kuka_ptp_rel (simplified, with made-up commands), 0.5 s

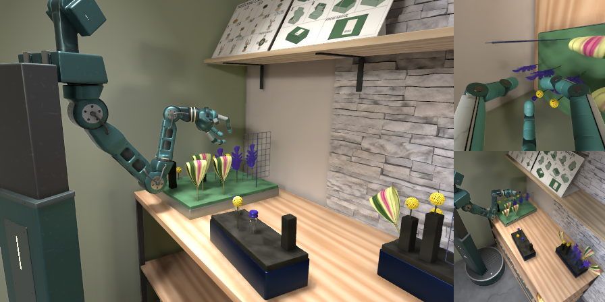R joints 22 32 135 -24 -81 -151, 541 -242 282, 71 -35 -62, -24 70 -67, 43, tips 0 -30 152, 25 15 152, -26 15 152. Torso joints 624. Base. Camera -569 -897 489, 85 49 -21, 50 -87 1

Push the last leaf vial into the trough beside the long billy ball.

PTP_REL {A1 -3.81, A2 18.51, A3 -13.41, A4 -0.12, A5 -11.34, A6 -3.49}
GRIP(39.7)
SET_thumb({thumb_x 0.0, thumb_y 0.5, thumb_z 0.0})
SET_index({index_x -0.7, index_y -0.5, index_z 0.5})
SET_middle({middle_x 0.1, middle_y 0.2, middle_z 0.9})
